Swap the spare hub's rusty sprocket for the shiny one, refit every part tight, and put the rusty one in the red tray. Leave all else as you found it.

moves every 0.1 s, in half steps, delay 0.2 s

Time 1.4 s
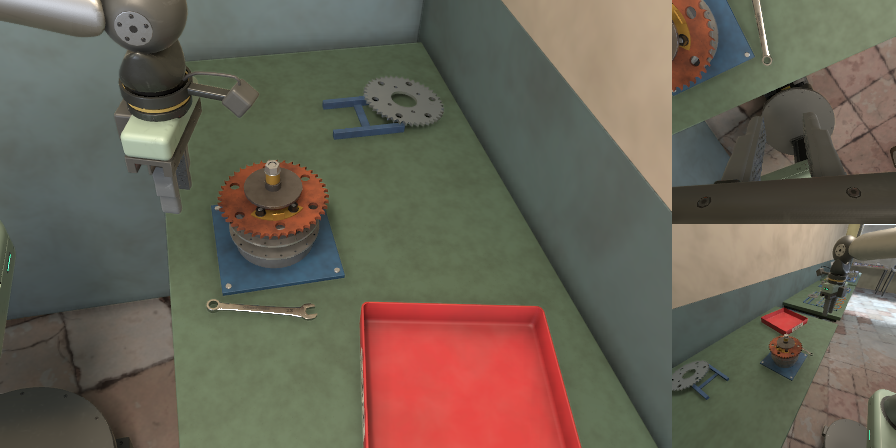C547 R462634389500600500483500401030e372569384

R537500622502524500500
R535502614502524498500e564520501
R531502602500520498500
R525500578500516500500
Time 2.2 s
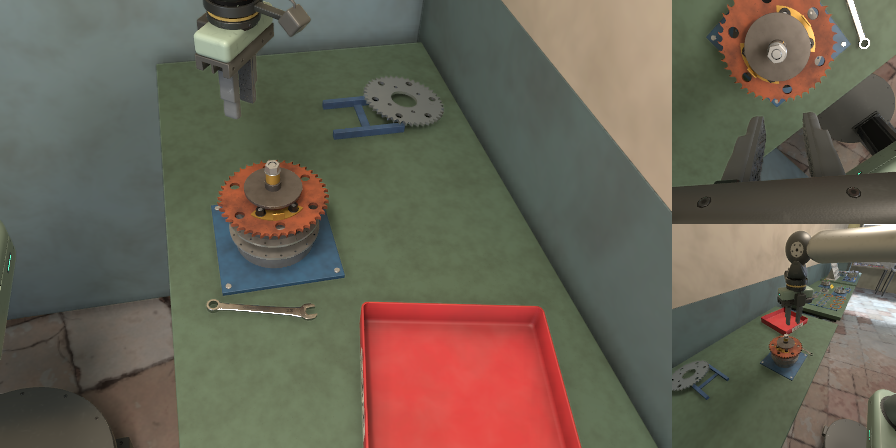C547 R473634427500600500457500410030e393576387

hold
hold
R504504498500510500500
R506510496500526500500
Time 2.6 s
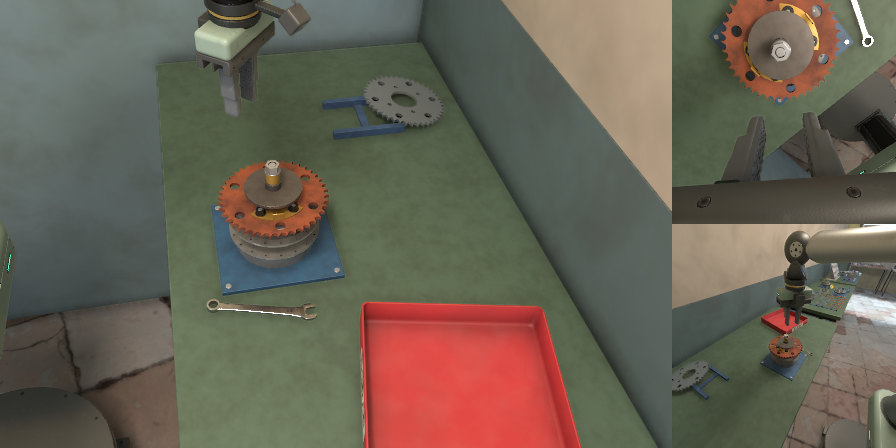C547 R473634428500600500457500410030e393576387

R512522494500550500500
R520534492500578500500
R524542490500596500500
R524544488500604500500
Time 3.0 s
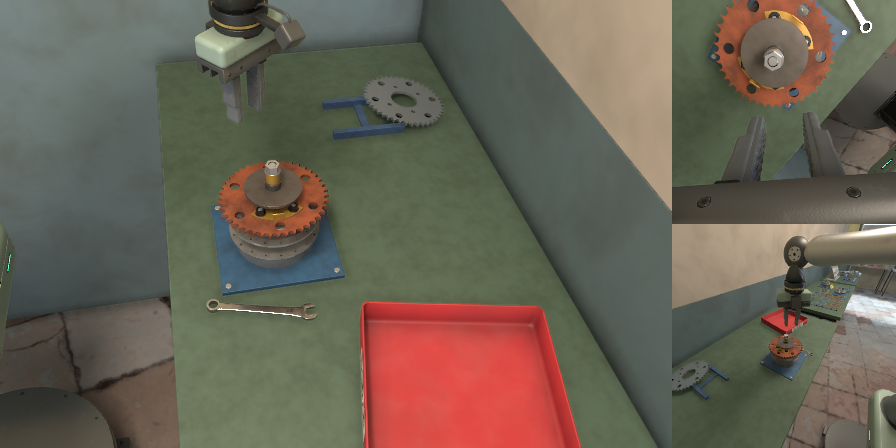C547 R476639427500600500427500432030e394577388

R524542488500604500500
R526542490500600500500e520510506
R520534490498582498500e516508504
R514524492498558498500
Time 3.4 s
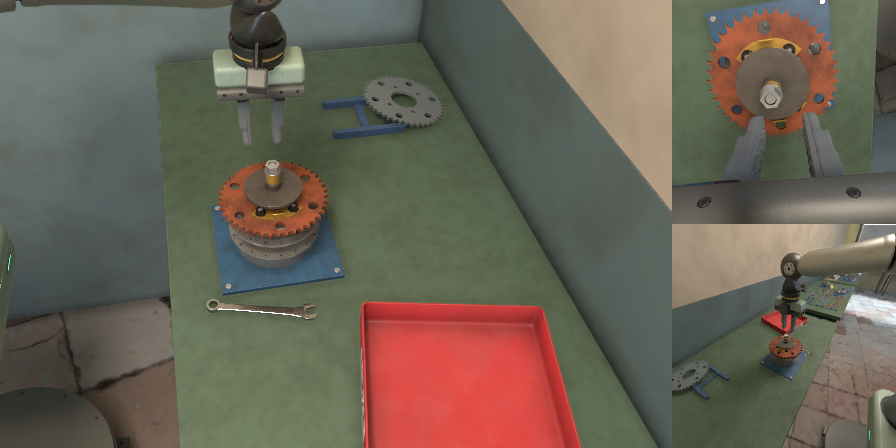C547 R482648424500600501400500503030e398579390

R506512498500532500500
R504504498500512500500
hold
hold
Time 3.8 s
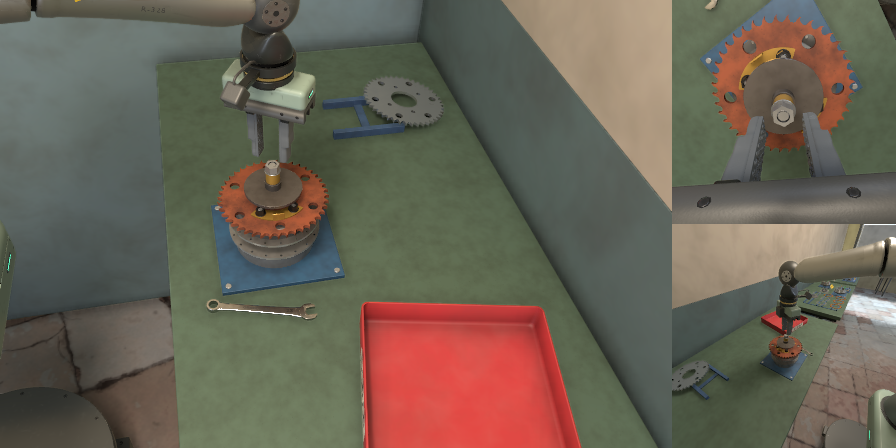C547 R484652423500600500405500531030e400580391

hold
R498506502
R498512502500498500500
R500520500
R500526500
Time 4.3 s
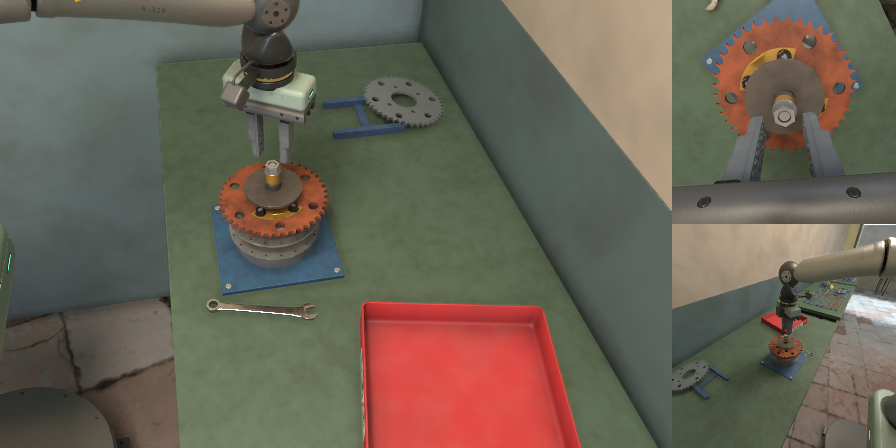C547 R483652423500600500405500531030e400580391

R500522500
R500514500
R500508500
hold
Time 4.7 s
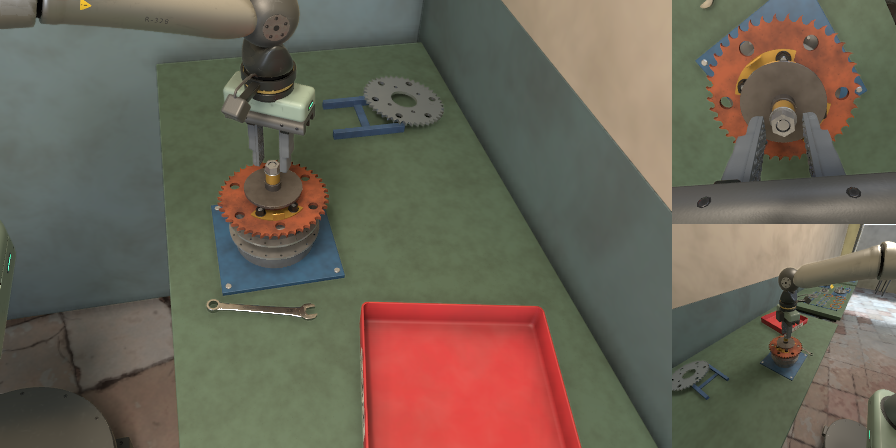C547 R483657423500600500405500530030e401580391

hold
R500500500500500500470
hold
hold
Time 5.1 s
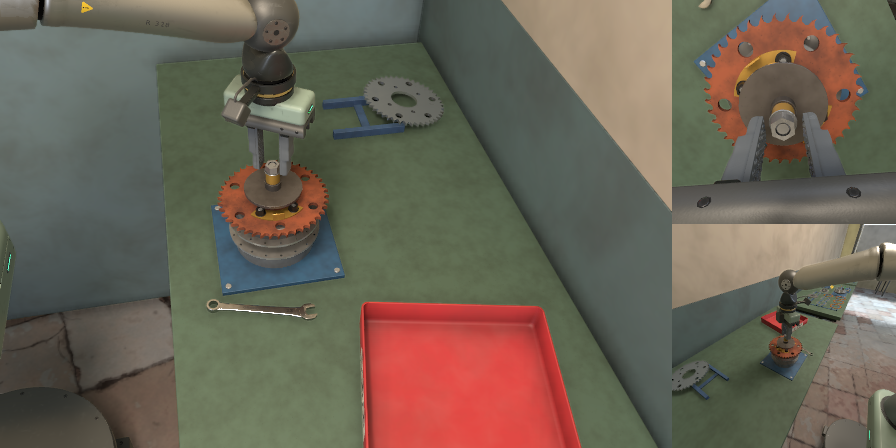C547 R483658423500600500405500530029e401580391

hold
R498500500500494500500
R498500500500474500500
R500500500500448500500
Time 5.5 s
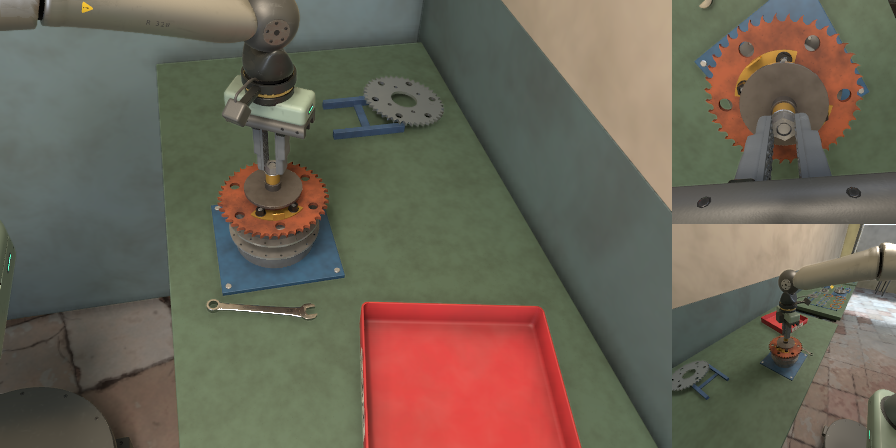C547 R484658423500600500404500530017e401580391

R500500500500420500500
R500500500500400500500
R500500500500392502500e510506476
R500500500500392502500
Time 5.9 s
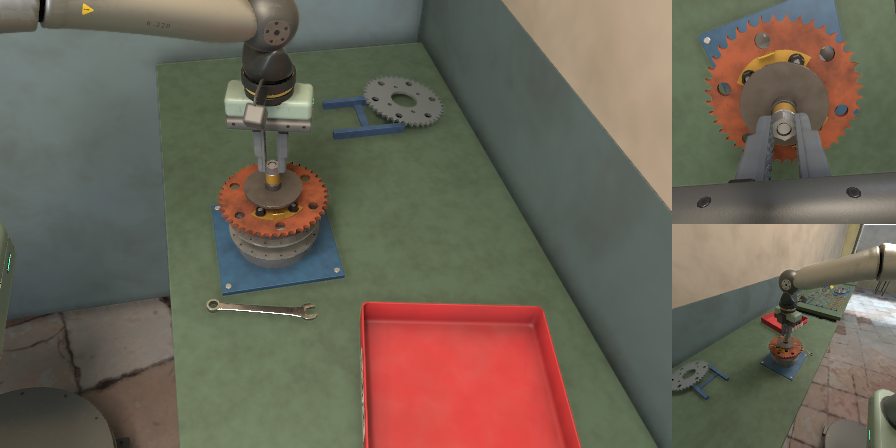C547 R484658423500600500401500483017e402581389

R500500500500392500500
R500500500500390500500
R500500500500390500500e512510474
R500500500500390500500
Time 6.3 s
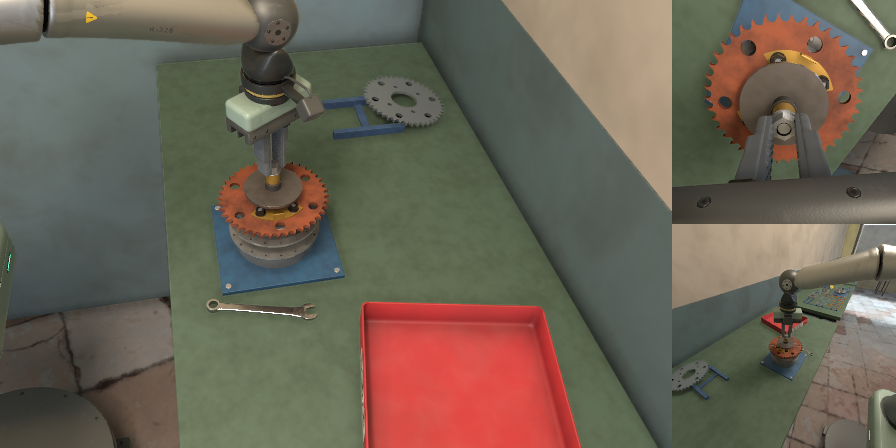C547 R483657423500600500445500416017e403582384

R500500500500392500500
R500500500500392500500
R500500500500390500500e516514472
R500500502500390500500
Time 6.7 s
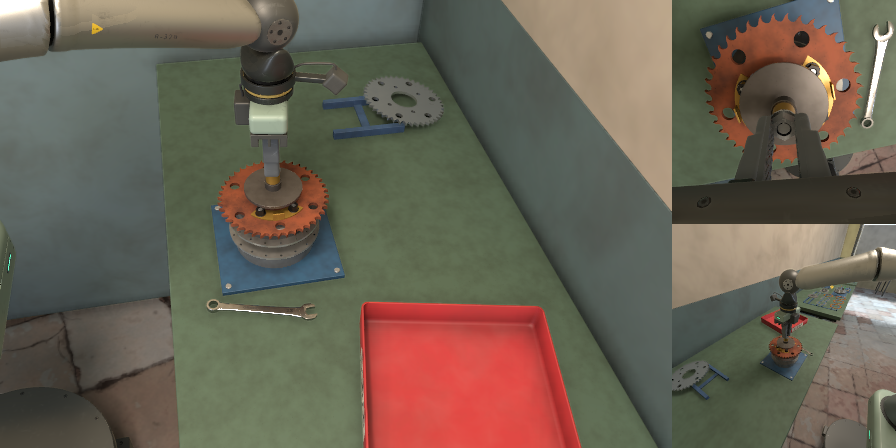C547 R483657423500600500525500403017e406584379

R500500502500390500500
R500500502500390500500e518518472
R500500502500392500500
R500500502500392500500
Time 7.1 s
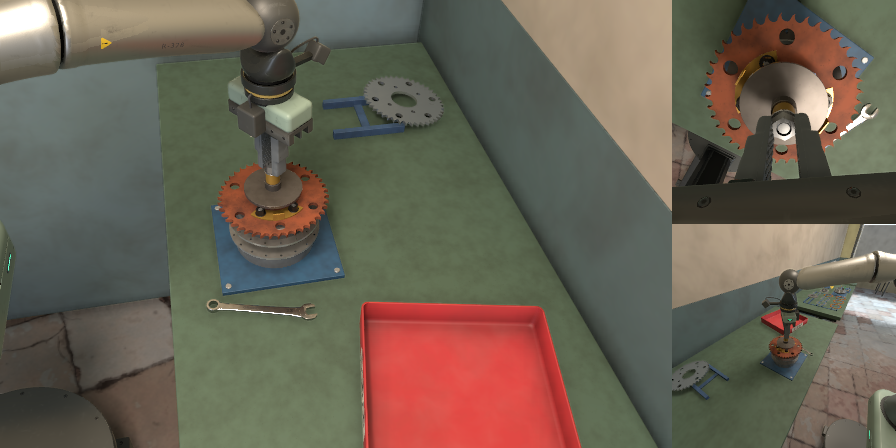C547 R483657423500600500589500453017e409587372

R500500502500390500500e522524470
R500500502500390500500
R500500502500390500500
R498500502500394500500e522530474
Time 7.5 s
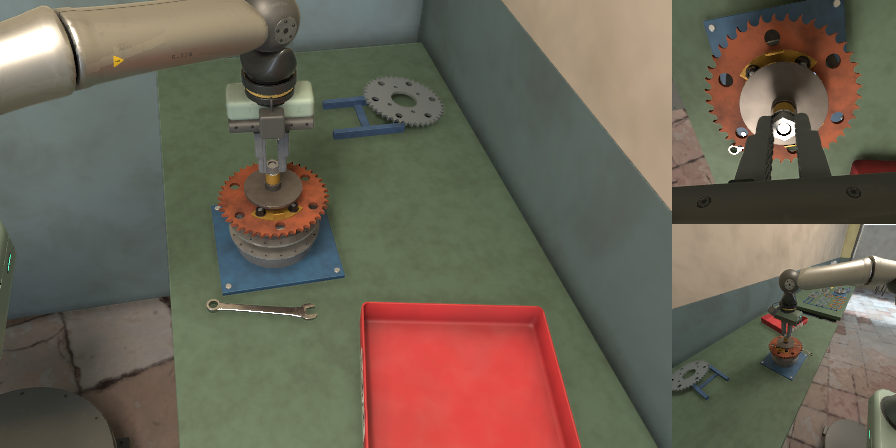C547 R484657423500600500594500534017e414592366

R498500502500412500500
R498500502500434500500
R498500502500464500500
R498500502500488500500
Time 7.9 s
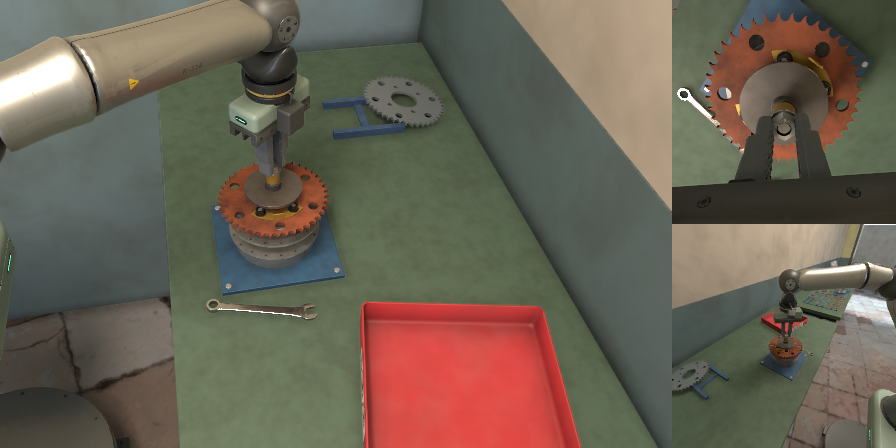C547 R484657423500600500549500587017e417598361

hold
hold
R498500502500500500513
hold
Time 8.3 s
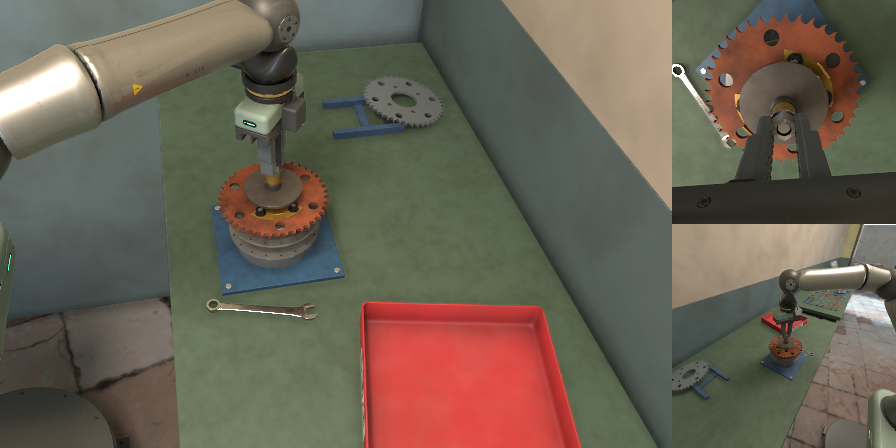C547 R484657423500600500539500592017e418598361

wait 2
R500500500500502500500
hold
R500500500500510500500
R498500500500528500500
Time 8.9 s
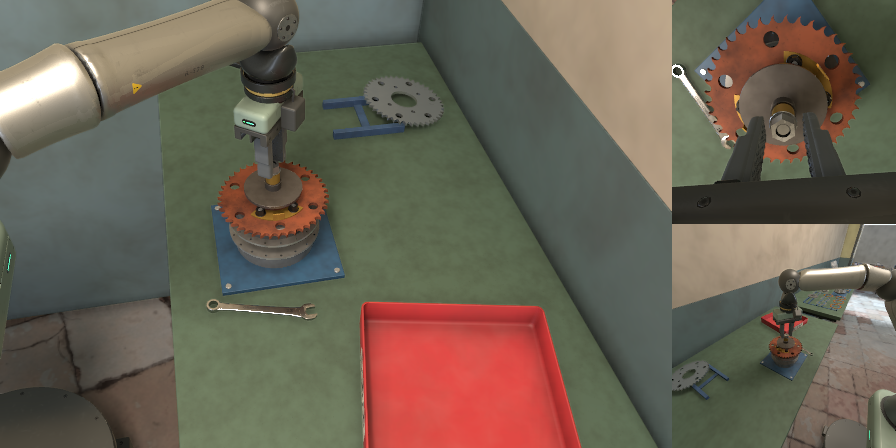C547 R484657423500600500539500592030e417598361

R500500500500554500500
R500500500500584500500e486480516
R500500500500602500500
R500500500500606500500
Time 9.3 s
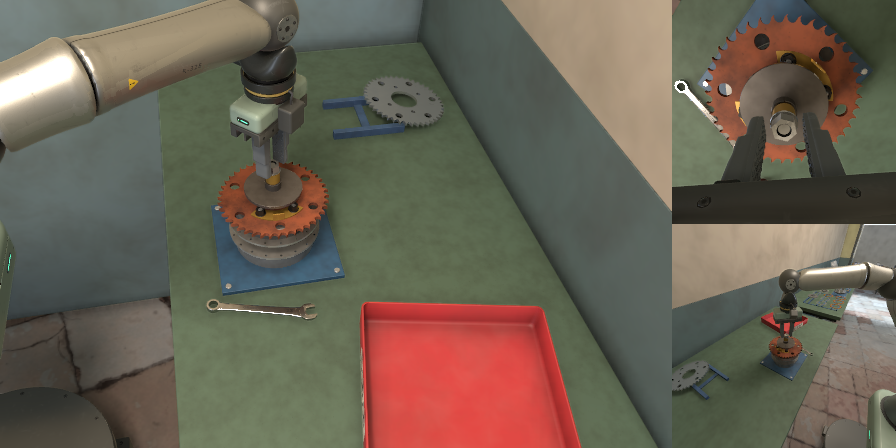C547 R484657423500600500565500576030e415595364

R500500500500608500500
R500500500500608500500e482478526
R500500500500608500500
R500500500500608500500
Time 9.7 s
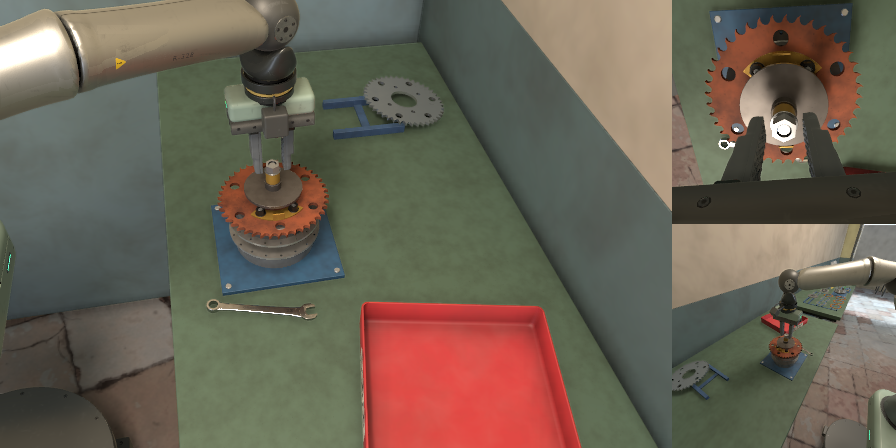C547 R484657423500600500600500505030e411589370

R500498500500606500500
R500500498500606500500e486486524
R500500500500608500500
R500500500500608500500
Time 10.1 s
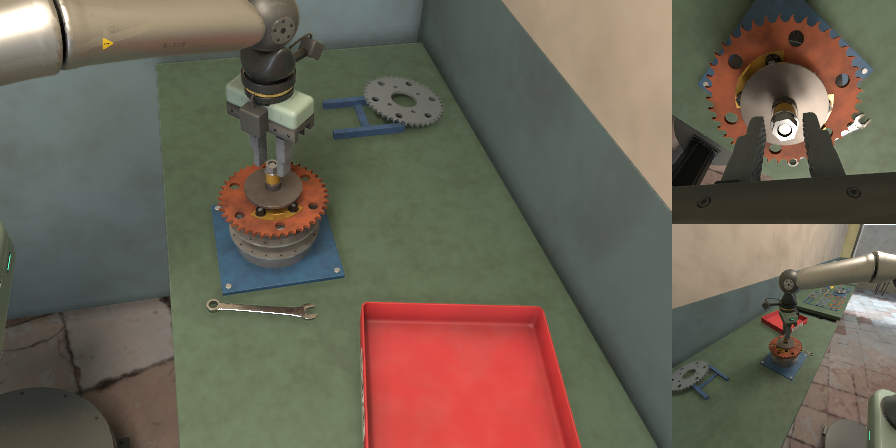C547 R483657423500600500572500431030e407585376

R500500500500608500500
R500500500500608500500e490492520
R500500500500606500500
R500500500500606500500
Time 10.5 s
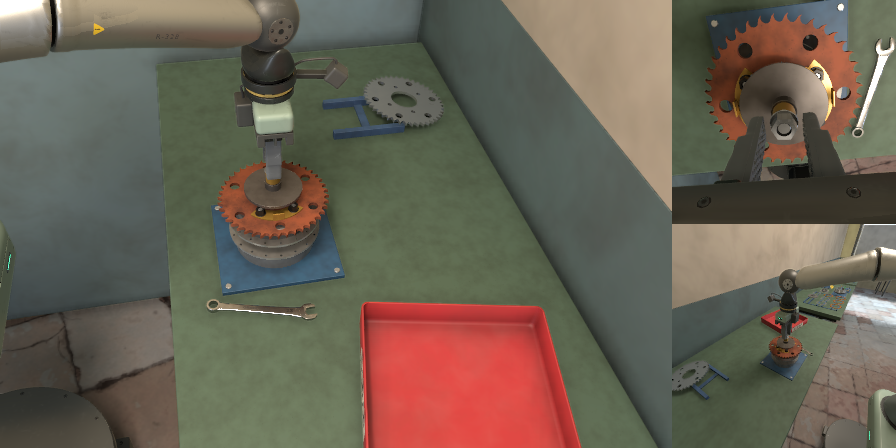C547 R483657423500600500498500400030e405583382

R500500500500608500500
R500498500500608500500
R500500500500608500500e494496514
R500500500500608500500
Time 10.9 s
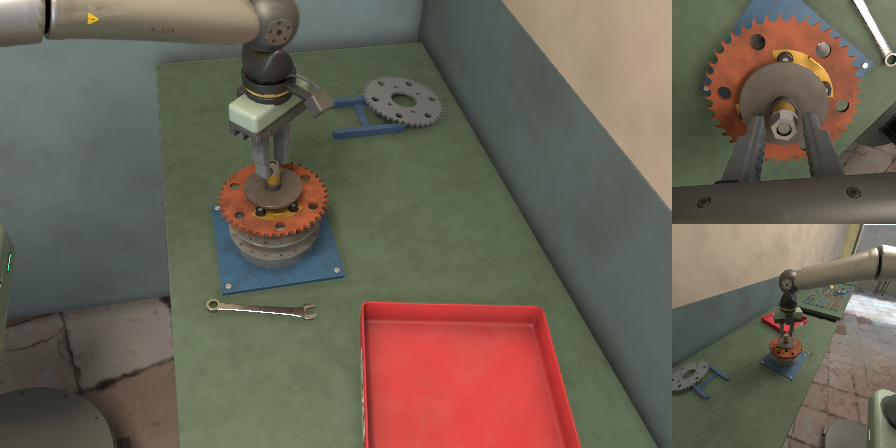C547 R483657423500600500426500433030e402581387

R500500498500608500500
R500500502500608500500
R500500500500606500500
R500500500500606500500
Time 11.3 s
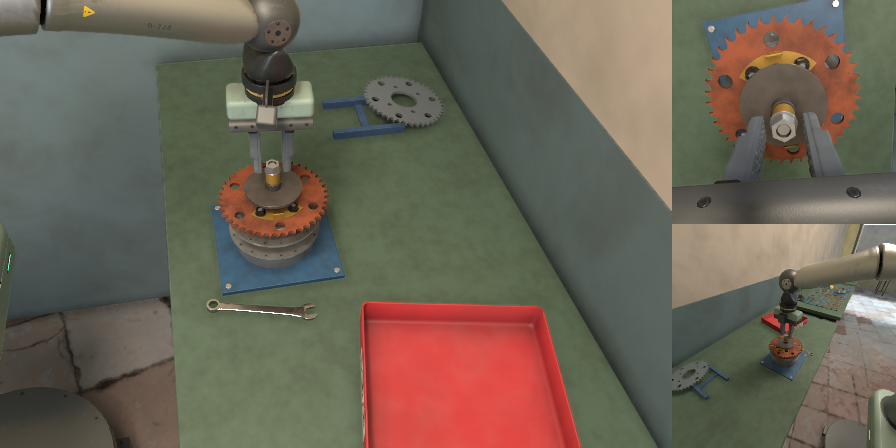C547 R483657423500600500400500508030e401580391

R500500500500594500500
R500500500500568500500e498500504
R500500500500538500500
R500500498498516500500
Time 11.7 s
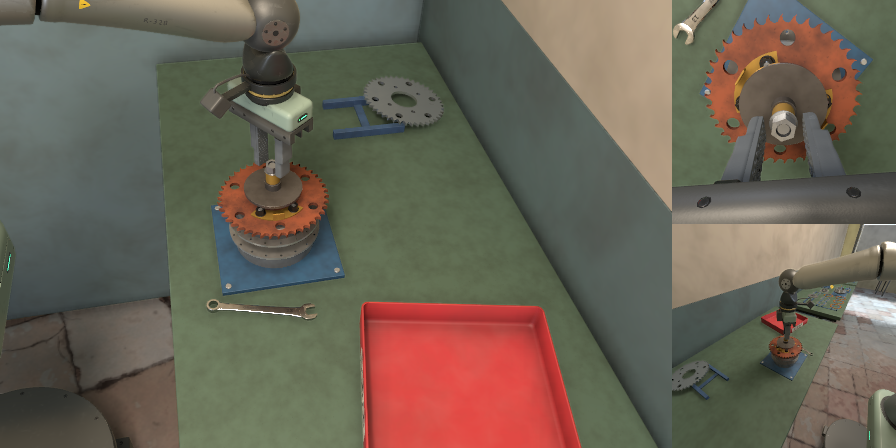C547 R484657423500600500431500573030e400580394

hold
hold
R500500500500498500470
hold
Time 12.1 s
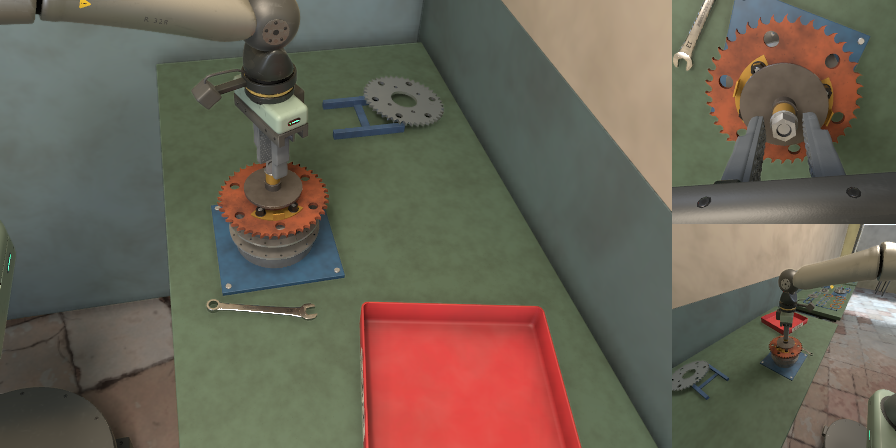C547 R483657423500600500440500580030e400580394

hold
hold
R500500500502492500500
R500500500502474500500
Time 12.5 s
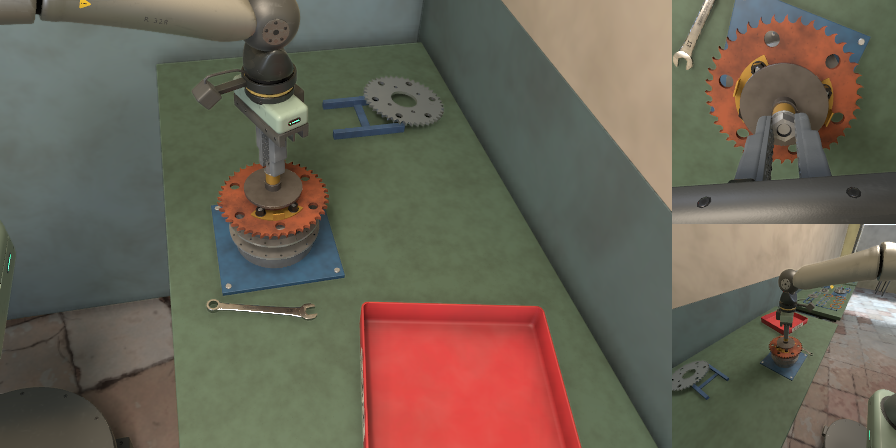C547 R483657423500600500440500580017e400580394

R500500500500446500500
R500500500500416500500
R500500500500398500500
R500500500500392500500
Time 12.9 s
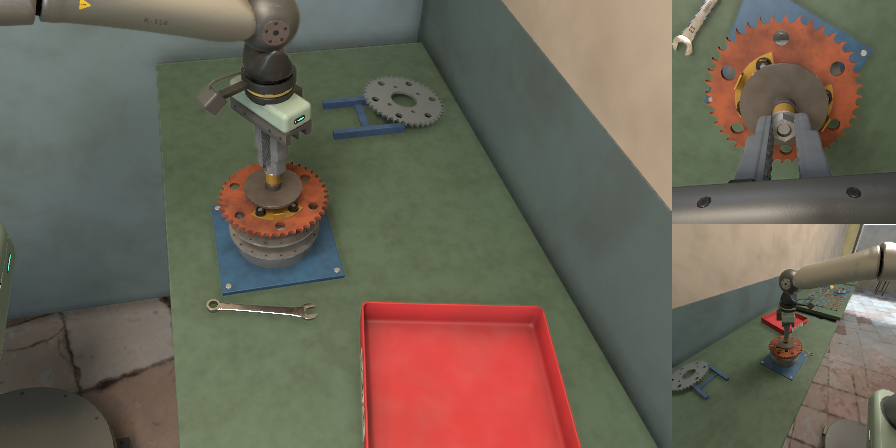C547 R483657423500600500419500559017e400580392

R500500500500392500500e508504478
R500500500500392500500
R500500500500392500500
R500500500500392500500
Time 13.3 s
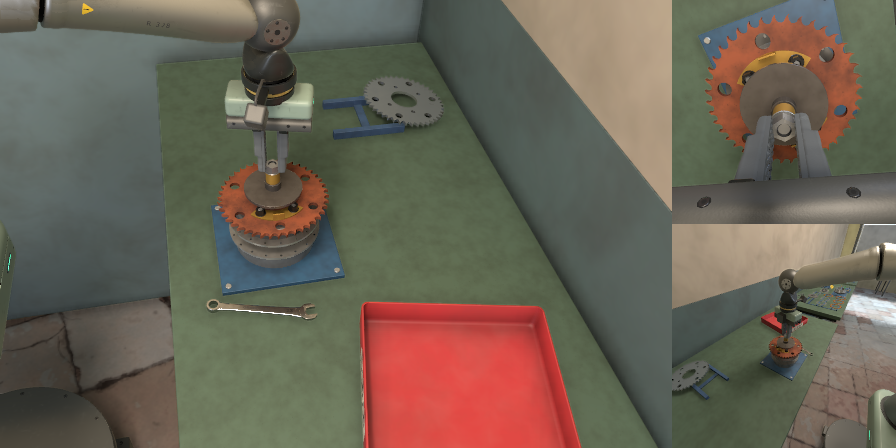C547 R484657423500600500402500482017e402581388

R498500500500394500500e508506476
R498500500500394500500
R498500500500392500500
R498500500500392500500
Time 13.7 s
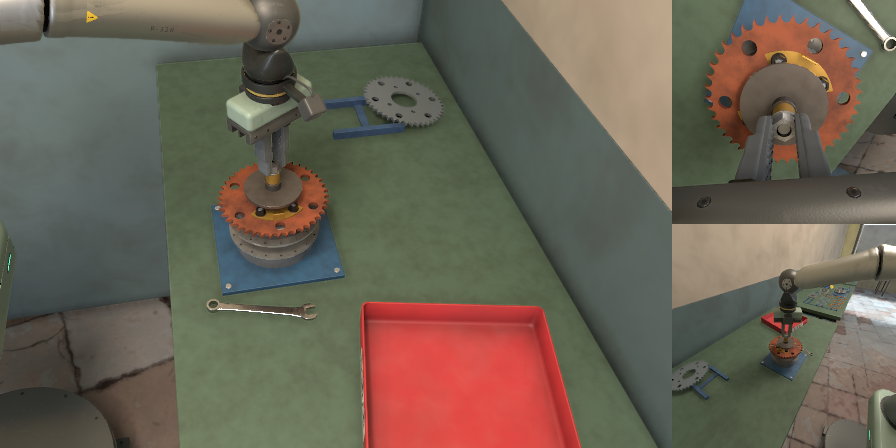C547 R484657423500600500446500416017e404582384

R498500500500392500500
R498500500500392500500e514512472
R498500500500392500500
R498500500500392500500
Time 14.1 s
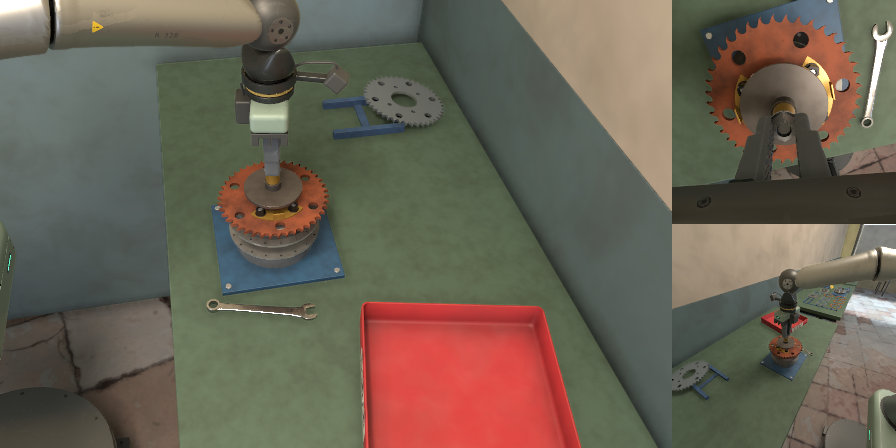C547 R484657423500600500525500403017e406584379

R498500500500392500500
R498500500500392500500e518518470
R498500500500392500500
R498500500500392500500
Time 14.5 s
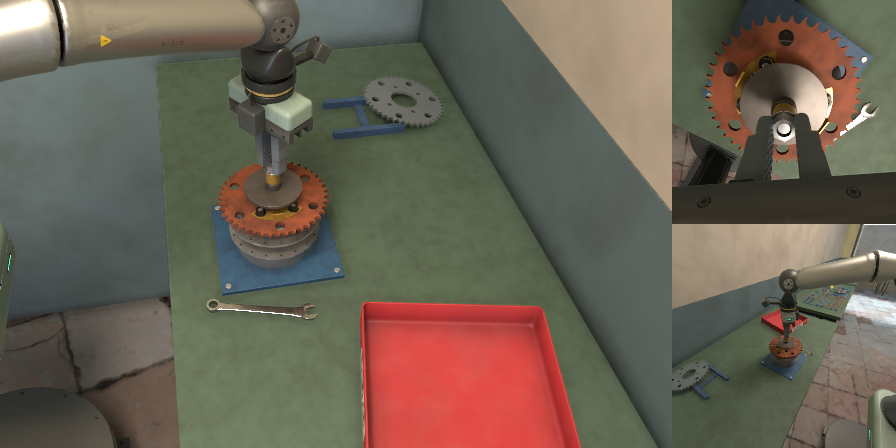C547 R484657423500600500588500452017e409587373

R500500500500392500500
R500500500500392500500e522526470
R500500500500394500500
R500500500500394500500
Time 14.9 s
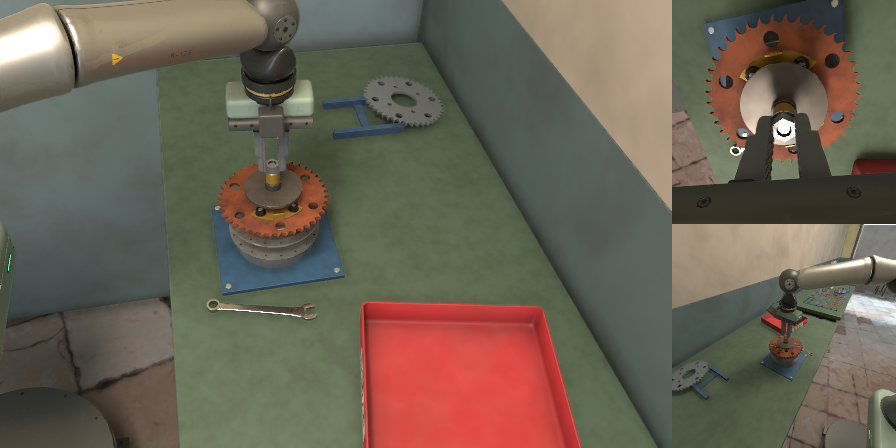C547 R484657423500600500595500531017e413592366

R500500500500406500500e520526476
R500500500500432500500
R500500500500462500500
R500500500500484500500
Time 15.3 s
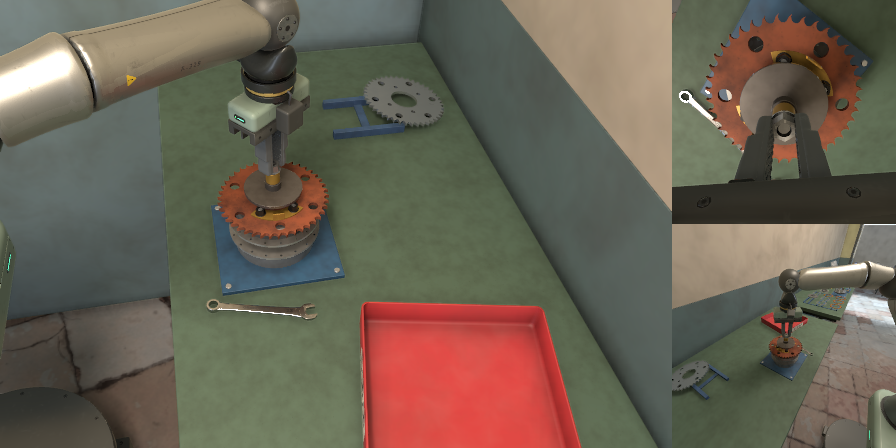C547 R483657423500600500550500587017e417597362

hold
hold
R500500500500502500513
hold
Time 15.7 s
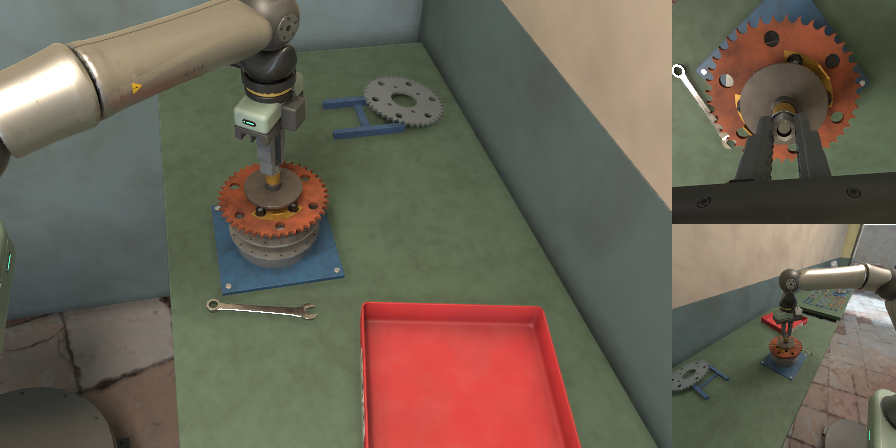C547 R483657423500600500539500592017e417598361

R500500500500500500500
hold
R500500500500502500500
R500500500500518500500
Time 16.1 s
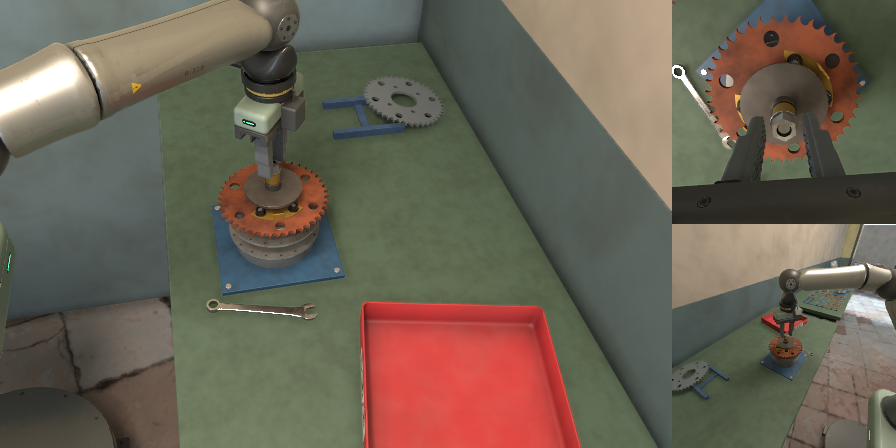C547 R483657423500600500540500592030e417598361

R500500500500540500500
R500500500500568500500
R500500500500594500500e484478520
R500500500500606500500
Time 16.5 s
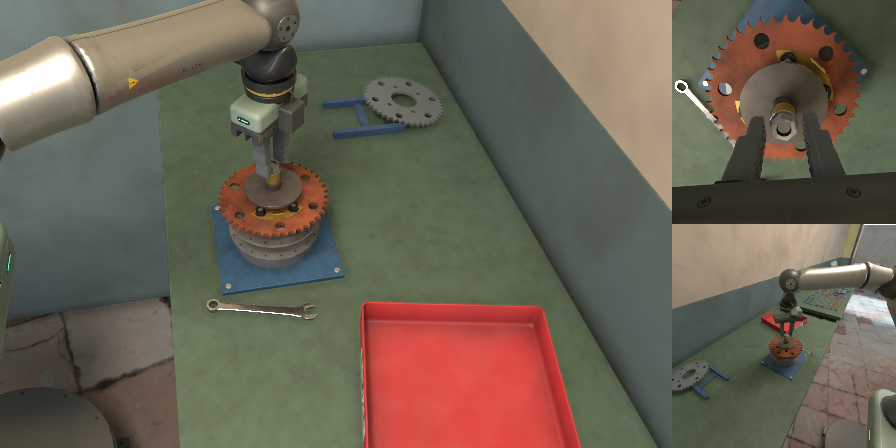C547 R484657423500600500565500576030e415595363

R500500500500608500500
R498498502500608500500
R500500500500608500500e482480526
R500500498500606500500
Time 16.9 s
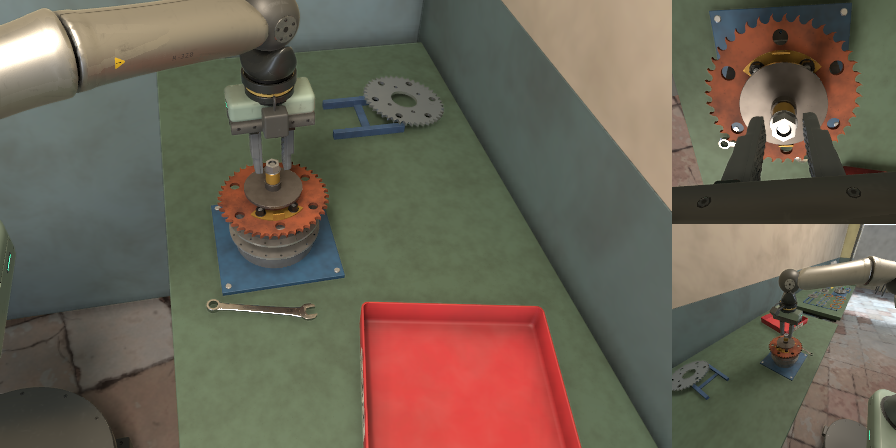C547 R483657423500600500600500505030e411589370

R500500500500606500500
R500498502500608500500
R500500500500608500500e488488524
R500500500500608500500
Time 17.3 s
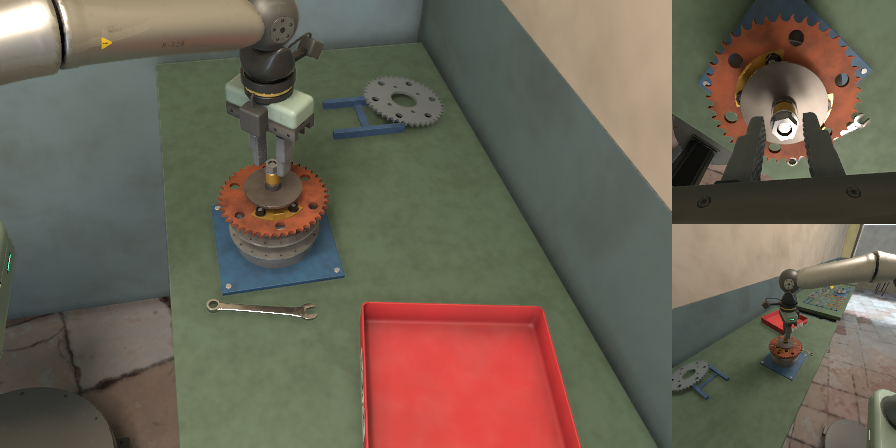C547 R483657423500600500572500431030e407585376

R500500500500608500500
R500500500500608500500
R500500500500608500500
R500500500500606500500e492494516
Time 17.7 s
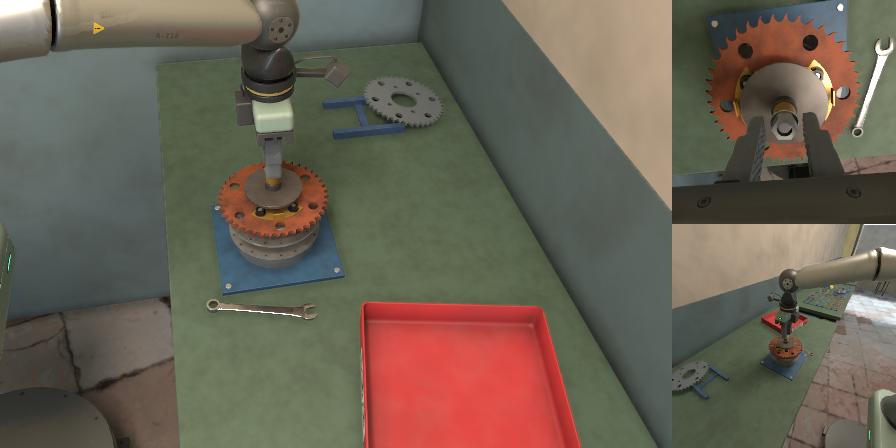C547 R483657423500600500498500400030e405583382

R500500500500606500500
R500500498500608500500
R500500502500608500500
R500500500500608500500
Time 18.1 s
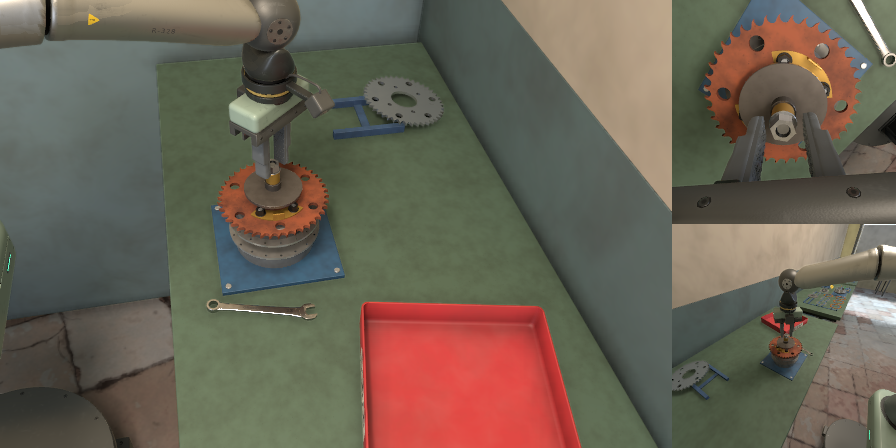C547 R484657423500600500426500433030e403581386

R500500500500608500500
R500500500500608498500e492496512
R500500500500606498500
R500500500500606500500
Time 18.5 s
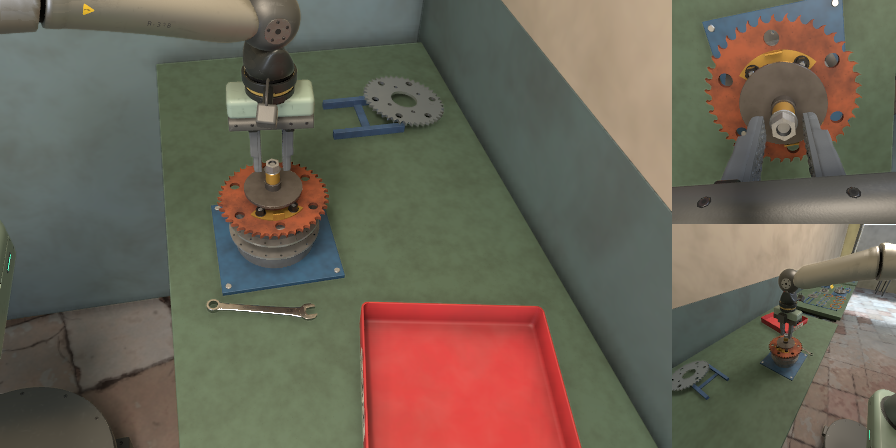C547 R483657423500600500400500508030e401580390

R500500500500602500500
R500500500500582500500
R500500500500554500500
R500500500500526500500
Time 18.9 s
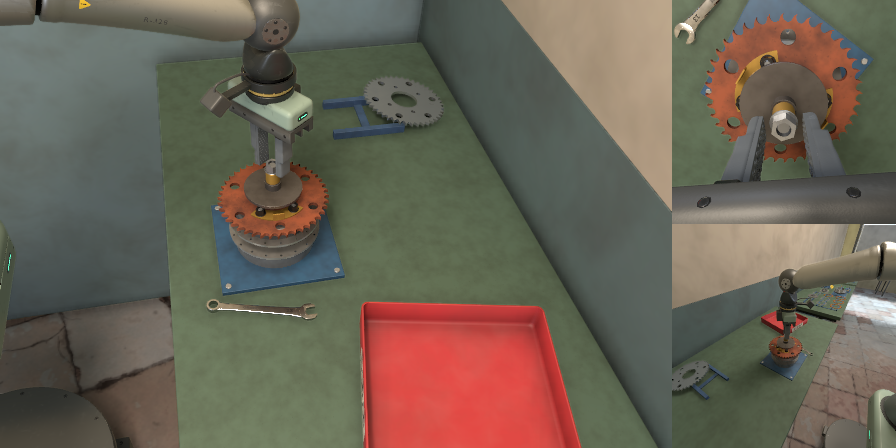C547 R483657423500600500431500572030e400580394

hold
hold
R500500500500500500470
hold
hold
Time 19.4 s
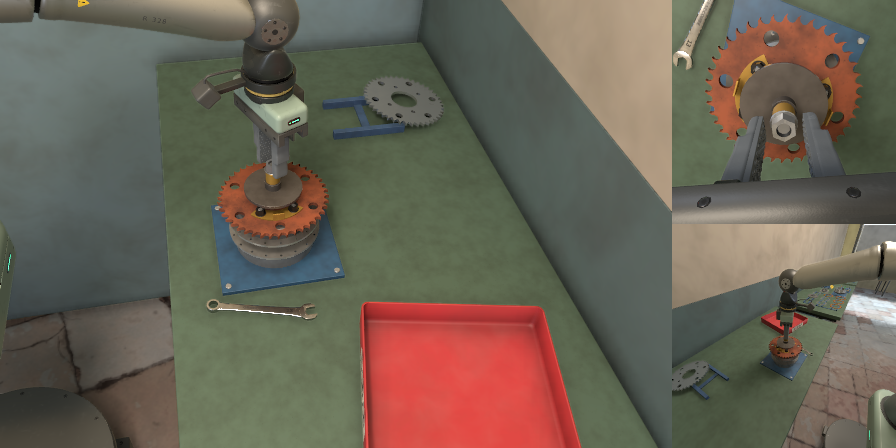C547 R483657423500600500440500580030e400580394

hold
hold
hold
R500500500500496500500
R500500500500482500500
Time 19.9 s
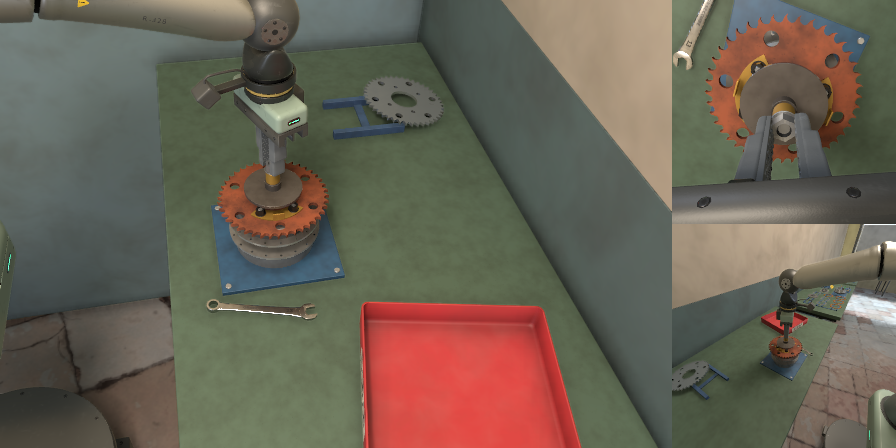C547 R483657423500600500440500580017e400580394

R500500500500462500500
R500500500500432500500
R500500500500406500500e508502480
R500500500500394500500
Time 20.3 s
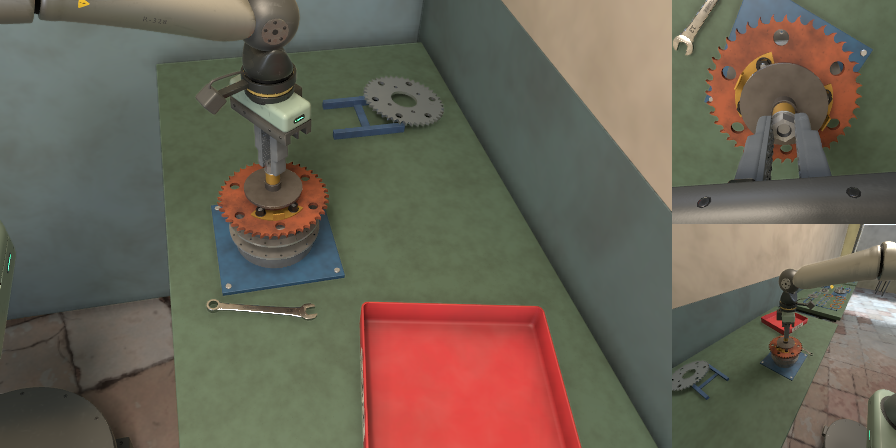C547 R483657423500600500419500559017e400580393

R500500500500392500500
R500500500500392500500
R500500500500392500500
R500500500500392500500e508506476
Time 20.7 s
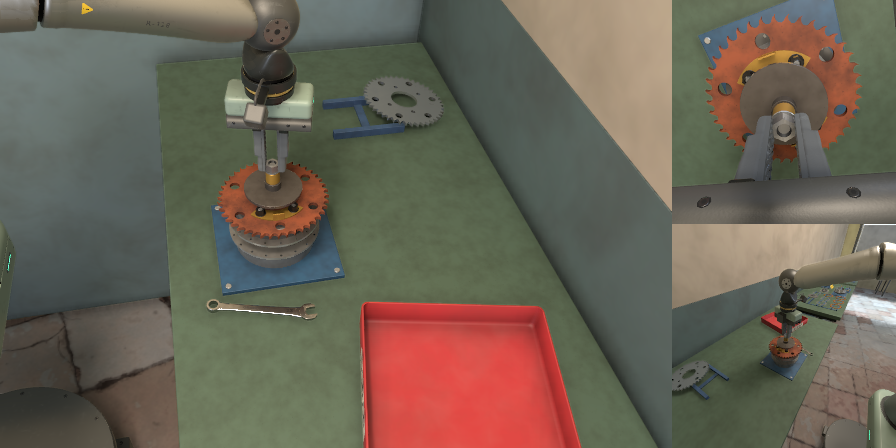C547 R484657423500600500402500482017e401580389

R498500500500392500500
R498500500500392500500
R498500500500392500500
R498500500500392500500e510508476
